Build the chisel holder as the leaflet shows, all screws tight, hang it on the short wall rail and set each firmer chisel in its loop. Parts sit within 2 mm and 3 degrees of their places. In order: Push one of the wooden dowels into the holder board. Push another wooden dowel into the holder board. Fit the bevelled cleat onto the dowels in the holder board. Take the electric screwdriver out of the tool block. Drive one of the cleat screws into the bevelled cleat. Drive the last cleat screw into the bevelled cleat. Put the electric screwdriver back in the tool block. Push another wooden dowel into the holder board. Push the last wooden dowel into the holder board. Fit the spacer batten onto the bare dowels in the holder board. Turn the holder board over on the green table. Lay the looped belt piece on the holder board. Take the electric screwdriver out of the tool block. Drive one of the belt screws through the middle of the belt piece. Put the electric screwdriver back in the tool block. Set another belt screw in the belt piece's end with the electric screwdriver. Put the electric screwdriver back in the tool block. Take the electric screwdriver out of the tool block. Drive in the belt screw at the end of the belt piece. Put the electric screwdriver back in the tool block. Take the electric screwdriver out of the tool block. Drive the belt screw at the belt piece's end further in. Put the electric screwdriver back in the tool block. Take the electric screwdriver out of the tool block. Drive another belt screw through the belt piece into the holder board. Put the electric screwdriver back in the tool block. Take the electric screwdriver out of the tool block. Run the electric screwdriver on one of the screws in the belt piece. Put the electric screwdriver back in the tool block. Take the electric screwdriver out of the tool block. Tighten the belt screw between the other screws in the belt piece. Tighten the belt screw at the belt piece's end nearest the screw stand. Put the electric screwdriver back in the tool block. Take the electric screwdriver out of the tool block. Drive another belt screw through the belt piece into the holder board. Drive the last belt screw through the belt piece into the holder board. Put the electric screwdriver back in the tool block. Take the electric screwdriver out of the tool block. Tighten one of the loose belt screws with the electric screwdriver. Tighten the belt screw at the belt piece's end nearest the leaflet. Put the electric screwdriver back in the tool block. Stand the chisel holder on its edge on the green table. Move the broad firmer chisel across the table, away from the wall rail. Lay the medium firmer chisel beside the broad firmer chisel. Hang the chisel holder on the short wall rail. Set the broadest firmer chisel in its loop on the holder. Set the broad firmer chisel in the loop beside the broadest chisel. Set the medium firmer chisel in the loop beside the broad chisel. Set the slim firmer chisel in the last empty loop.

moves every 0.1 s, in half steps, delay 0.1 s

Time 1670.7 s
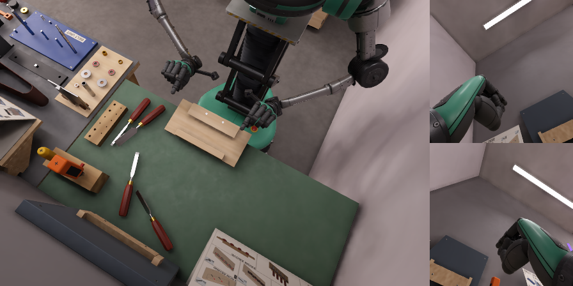C570 R479672355467492406504400507000t521544580i517548624m506543575r490540566l478539560e452660461 L533672325437492423496600493000t521456580i518454624m506456574r490460566l478461560e641674383

B460500500
B471500500
hold
hold
hold
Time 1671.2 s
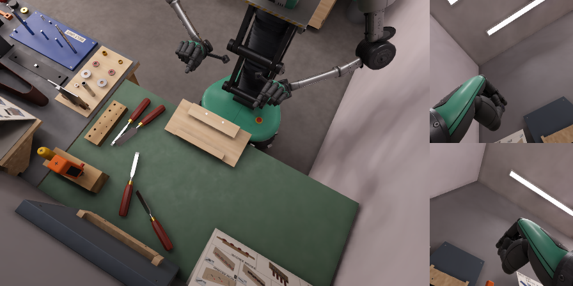C570 R489670373467491406505400508000t521544580i517548624m506543575r490540566l478539560e460660475 L543670342437490423495599491000t521456580i518454624m506456574r490460566l478461560e649674397

hold
hold
hold
hold
R497502495500500500500
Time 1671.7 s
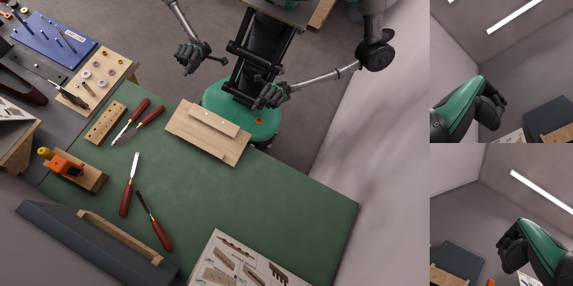C570 R488671371467491406504400508000t521544580i517548624m506543575r490540566l478539560e459660475 L542670341437491423495600492000t521456580i518454624m506456574r490460566l478461560e649674396

R497502495 L497502495
hold
hold
R501504502e503510505 L501504502
R500518500e507528512 L500518500e501510486
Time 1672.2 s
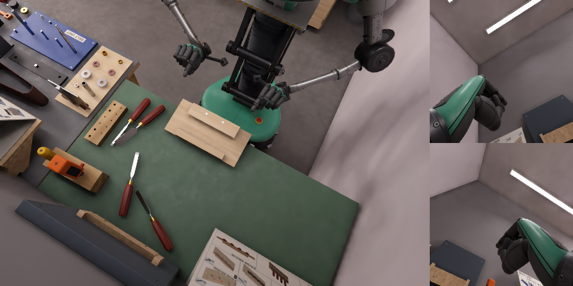C570 R487671370467491406504400508000t521544580i517548624m506543575r490540566l478539560e459660475 L542671340437491423495600492000t521456580i518454624m506456574r490460566l478461560e649674396

R499534498e509546514 L499534498e503522476
R499546498e509558514 L499546498e503532476
R500556500e509562512 L500556500e500540482
R501554502500500500500e506558510 L500552500500500500500e499540485
R500546502e503552507 L500546500e501540488
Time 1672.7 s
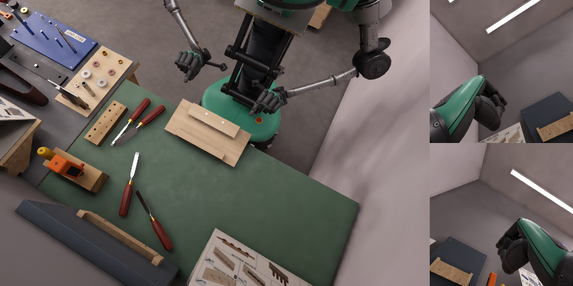C570 R487681370467492406504400507000t521544580i517548624m506543575r490540566l478539560e462672478 L542681340437491423495600492000t521456580i518454624m506456574r490460566l478461560e648681392

R500540500e501550506 L500540500e503538488
R500540500e499548506 L500540500e503538488
R500542500e501550504 L500542500e502540490
R498540500500500500500e499548504 L500540500e502540490
R500540500e499548504 L500540500e503540488
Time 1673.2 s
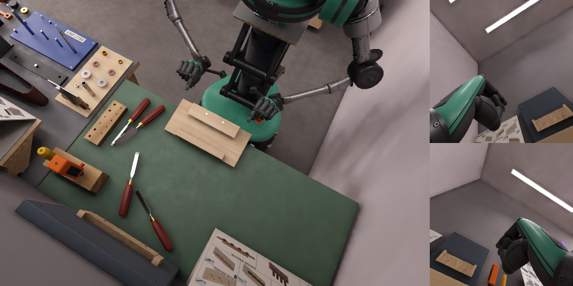C570 R487693370467492406504400507000t521544580i517548624m506543575r490540566l478539560e463686479 L542693340437491423496600492000t521456580i518454624m506456574r490460566l478461560e649691389

R500540500e499550504 L500540500e503540488
R502536500e501550506 L500536500e503540486
R500526500e496546507 L500526500e507536485
Re498530508 Le505520487
R500500502
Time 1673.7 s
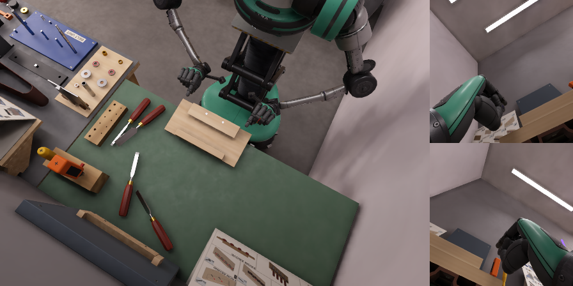C570 R487702370467492406504400507000t521544580i517548624m506543575r490540566l478539560e462698481 L542702340437491423496600492000t521456580i518454624m506456574r490460566l478461560e650701386

R500494502498500501500 L501496502
hold
hold
R507522512495500503500 L506520512495500503500
R516540526488500506500 L512538527488500507500
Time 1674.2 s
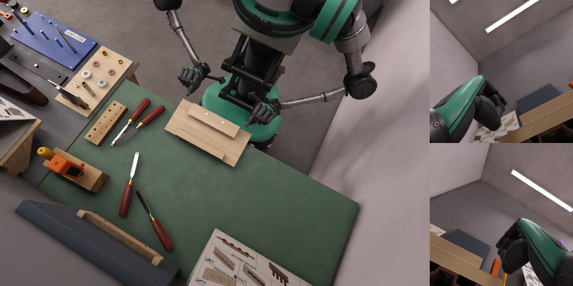C570 R487702370467491406505400508000t521544580i517548624m506543575r490540566l478539560e462700481 L542702340437491423496600492000t521456580i518454624m506456574r490460566l478461560e650702385

R523548534486500507500 L518548537486498509500
R523544532486500507500 L517546533486498507500
R516544520484500507500 L510544521484500507500
R506544508484500509500 L503544507484500509500
R500544500486500509500 L500542500486500509500
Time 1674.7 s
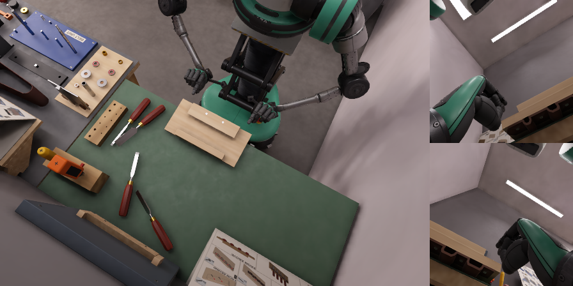C570 R492713377468478408510402520000t521544580i517548624m506543575r490540566l478539560e468705480 L546713348438478424489597480000t521456580i518454624m506456574r490460566l478461560e646707388

R498542500486500509500 L500542500486500509500
R498542500486500509500 L500542500486500509500
R500542500486500507500 L498540500486500507500
R499532496491500504500 L497530495491500504500
R496520491 L496520491
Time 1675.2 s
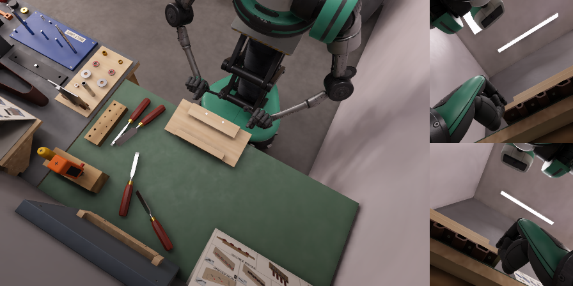C570 R492723378471463412518407533000t521544580i517548624m506543575r490540566l478539560e475711471 L546723348441463429481593467000t521456580i518454624m506456574r490460566l478461560e634713388

R494514488 L494514488
R494512490 L494512490
R497508493 L495508495
L499504498
hold
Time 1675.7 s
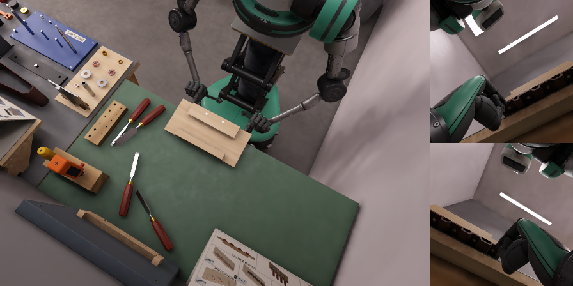C570 R491727375471461412519408534000t521544580i517548624m506543575r490540566l478539560e478713467 L545727346441461429481592466000t521456580i518454624m506456574r490460566l478461560e629714388

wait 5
L502500500
hold
hold
hold
R496500493 L496500493
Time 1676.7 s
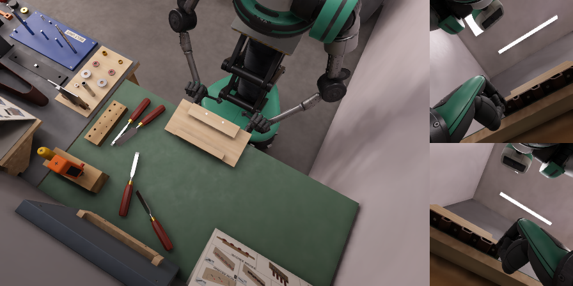C570 R491727375471462412519408534000t521544580i517548624m506543575r490540566l478539560e478713467 L545727345441461429481592466000t521456580i518454624m506456574r490460566l478461560e629714388

R491500484 L490500483
R488500479 L488500479
R488500479 L488502479
R488500479 L488500481
R490500481 L490500481
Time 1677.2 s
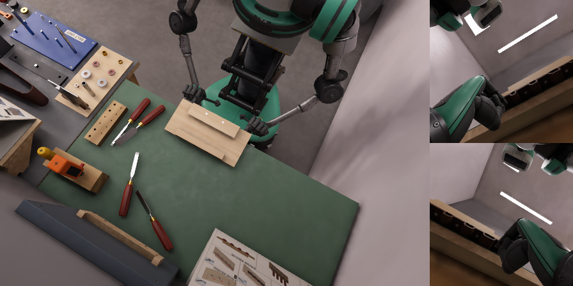C570 R489727371471461412519408534000t521544580i517548624m506543575r490540566l478539560e478713464 L542727341441461429481592466000t521456580i518454624m506456574r490460566l478461560e626714387

R493496488 L493496488
R497492493 L497494493
R499490498 L499490498
R499490498 L499490498
R497488497502500499500 L499488496502500499500
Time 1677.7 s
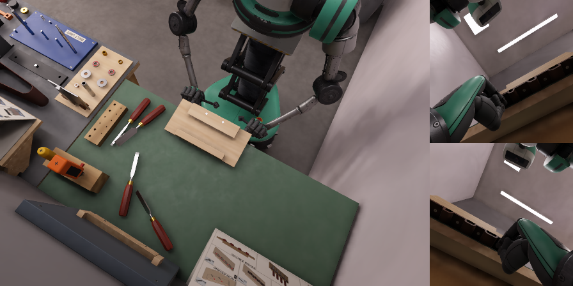C570 R487726369471462412519408534000t521544580i517548624m506543575r490540566l478539560e478713462 L541726339441461429481592466000t521456580i518454624m506456574r490460566l478461560e624714385

R497484495 L499484496
R497482495504500499500 L497482495502500499500
R497478495505500497500 L495478495505500497500
R495478495507500497500 L496478493507500497500
R496478493507500496500 L498478491507500496500
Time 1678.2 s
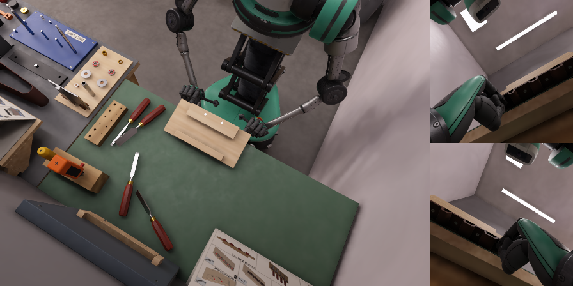C570 R486722367470466411517406531000t521544580i517546624m506543575r490540566l478539560e475711464 L540722337440465428483594469000t521456580i518454624m506456574r490460566l478461560e628713384

R496480493507500496500 L497480493507500496500
R496480491507500496500 L496480493509500496500
R496482491509500496500 L496480493509500496500
R496482491510500494500 L496480491509500496500
R496482493510500494500 L496480491509500496500
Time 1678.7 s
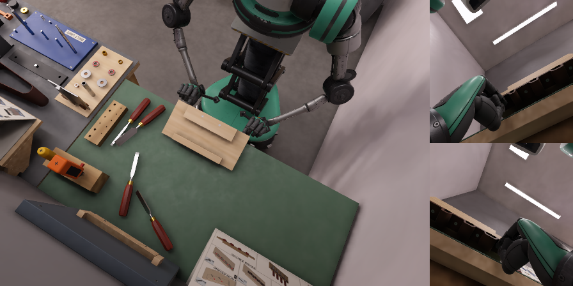C570 R485717365469474409513404523000t521544580i517547624m506543575r490540566l478539560e471709468 L539717335439473425487596476000t521456580i518454624m506456574r490460566l478461560e633711384

R496482493509500496500 L496480493509500496500
R495484495507500496500 L495484495507500496500
R497490495505500497500 L497490495505500497500
R499494498 L499494498
hold
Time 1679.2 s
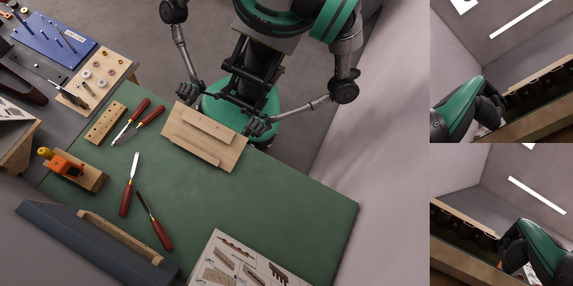C570 R484714363468481407509402517000t521544580i517547624m506543575r490540566l478539560e468707471 L538714333438481424490598483000t521456580i518454624m506456574r490460566l478461560e637709383

hold
hold
hold
hold
hold
hold
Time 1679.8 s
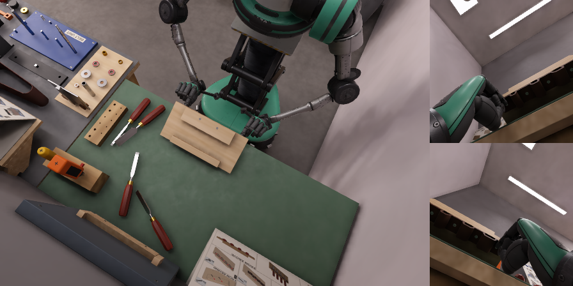C570 R484714363468481407509402517000t521544580i517547624m506543575r490540566l478539560e468706471 L538714333438480424490598483000t521456580i518454624m506456574r490460566l478461560e637709383

hold
hold
hold
hold
hold
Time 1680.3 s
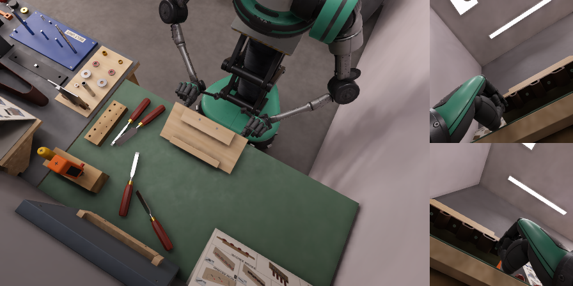C570 R484714363468481407509402517000t521544580i517547624m506543575r490540566l478539560e468706471 L538714333438480424490598483000t521456580i518454624m506456574r490460566l478461560e637709383

hold
hold
hold
hold
hold
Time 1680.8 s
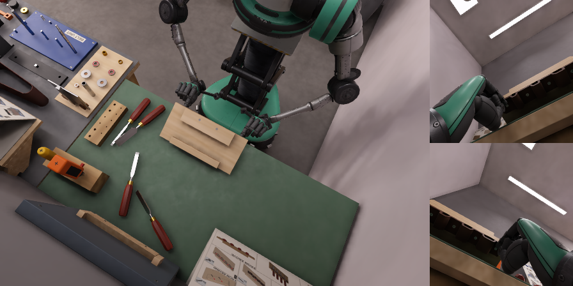C570 R484714363468481407509402517000t521544580i517547624m506543575r490540566l478539560e468706471 L538714333438480424490598483000t521456580i518454624m506456574r490460566l478461560e637709383

hold
hold
hold
hold
hold
